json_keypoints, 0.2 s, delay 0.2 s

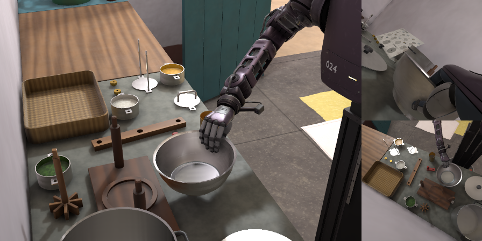R 309 -189 98, 45 35 -82, 66 49 57, 0, tips 13 33 104, 16 44 104, 4 41 105, -10 41 102, -23 50 91. Base. Camera 779 591 782, -36 -76 -55, -90 44 -1
{"arm": {"points": [254.6, -231.4, 196.0, 302.5, -194.4, 91.9, 315.6, -184.6, 103.4], "thumb": [13.2, 32.8, 103.9], "index": [16.3, 44.0, 103.7], "middle": [4.2, 41.3, 105.4], "ring": [-10.0, 41.0, 101.8], "little": [-23.0, 50.4, 90.9]}, "base": [0.0, 0.0, 0.000]}

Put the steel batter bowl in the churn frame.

{"arm": {"points": [287.7, -223.6, 197.9, 345.2, -202.0, 94.3, 360.4, -196.2, 105.9], "thumb": [14.0, 60.2, 89.6], "index": [16.5, 32.8, 98.6], "middle": [4.2, 31.4, 99.5], "ring": [-9.7, 39.8, 100.4], "little": [-22.9, 50.3, 90.9]}}
